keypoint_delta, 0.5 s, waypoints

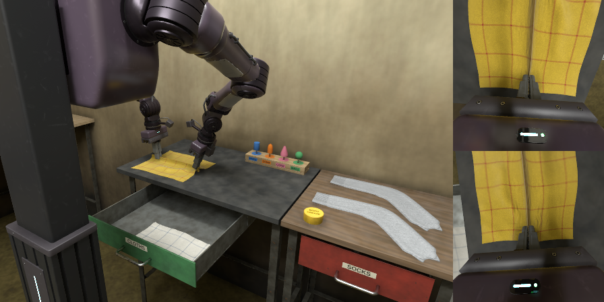R -113 502 1159, -31 93 21, 51 -2 86, 2. L -284 505 1261, 10 99 -4, -52 2 -86, 2. Base. Camera 1327, 0 36 93, 100 -1 0

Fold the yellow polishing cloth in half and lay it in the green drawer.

R487426451522500537525489544 L485427451524498541528487548 B500500500
